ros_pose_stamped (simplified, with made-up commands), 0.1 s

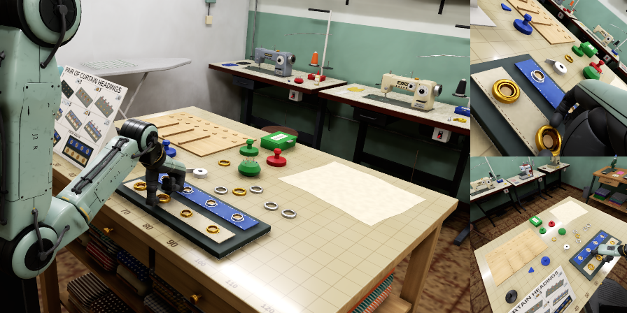R 158 365 28, 0 1 -100, 24 97 1, 22, tips 22 28 129, 23 84 130, 8 54 76, -14 51 68. Base. Camera 540 -622 595, -18 91 -37, 97 22 7
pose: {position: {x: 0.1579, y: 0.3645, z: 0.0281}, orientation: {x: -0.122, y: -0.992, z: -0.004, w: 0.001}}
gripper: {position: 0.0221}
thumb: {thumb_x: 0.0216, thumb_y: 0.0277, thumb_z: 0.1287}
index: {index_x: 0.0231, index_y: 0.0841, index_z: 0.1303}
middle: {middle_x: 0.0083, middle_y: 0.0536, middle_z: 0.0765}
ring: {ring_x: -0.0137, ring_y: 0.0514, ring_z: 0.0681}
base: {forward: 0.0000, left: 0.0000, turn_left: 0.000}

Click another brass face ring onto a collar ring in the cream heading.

pose: {position: {x: 0.1578, y: 0.3644, z: 0.0181}, orientation: {x: -0.122, y: -0.992, z: -0.003, w: 0.001}}
gripper: {position: 0.0076}
thumb: {thumb_x: 0.0230, thumb_y: 0.0446, thumb_z: 0.1230}
index: {index_x: 0.0258, index_y: 0.0672, index_z: 0.1234}
middle: {middle_x: 0.0083, middle_y: 0.0544, middle_z: 0.0756}
ring: {ring_x: -0.0137, ring_y: 0.0514, ring_z: 0.0680}
